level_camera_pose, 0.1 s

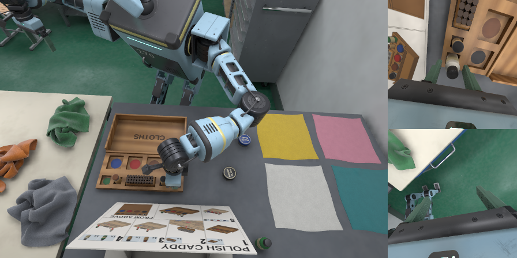R -672 566 814, 0 100 0, -89 0 45, 110. L -36 702 235, 0 100 0, 2 0 100, 50. Base. Camera 770, 4 84 54, 100 -4 0
R332642454500600500411500545110 L491675309500600500502500600050 B500500500

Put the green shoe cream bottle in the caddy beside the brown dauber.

L491666309500600499502501600050
